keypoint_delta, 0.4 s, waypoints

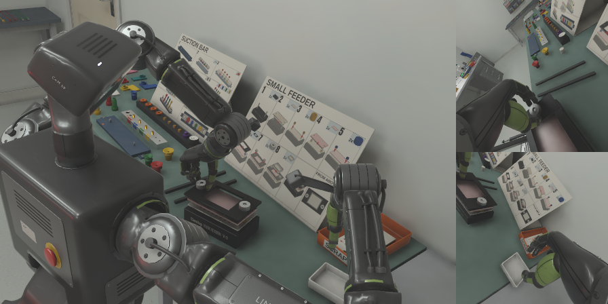R 244 597 716, 0 100 1, 29 -1 96, 40, tips 15 19 124, 24 74 125, 6 74 125, -10 40 66, -21 40 59. L -37 654 972, -1 100 1, 74 1 -67, 25, tips 15 -26 125, 24 -65 126, 6 -66 125, -10 -40 66, -22 -39 59. Base. Camera 1563, 2 50 87, 100 -5 0

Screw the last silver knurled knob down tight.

R500500500501500504498500496t500500500m500499500r500500500l500500500 L499500501479499505525500492t501485496i498507497m500507497r500500497l501500497 B500500500
